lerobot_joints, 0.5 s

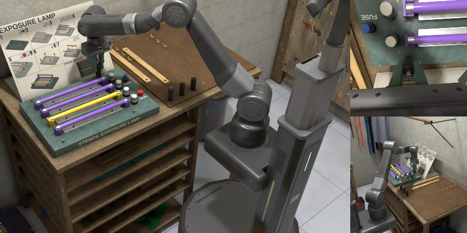R joints -36 51 52 0 77 36, 618 326 91, 0 0 -100, -1 100 0, 20. Torso joints 354. Base. Camera -714 1057 1135, 57 -50 -65, -62 -78 5
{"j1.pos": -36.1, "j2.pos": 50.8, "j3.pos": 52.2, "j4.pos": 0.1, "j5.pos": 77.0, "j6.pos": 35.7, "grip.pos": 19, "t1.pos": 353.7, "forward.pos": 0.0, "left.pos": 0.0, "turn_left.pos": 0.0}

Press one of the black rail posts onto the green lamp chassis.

{"j1.pos": -36.0, "j2.pos": 52.1, "j3.pos": 53.2, "j4.pos": 0.1, "j5.pos": 74.7, "j6.pos": 35.7, "grip.pos": 0, "t1.pos": 353.4, "forward.pos": -0.1, "left.pos": 0.0, "turn_left.pos": 0.0}
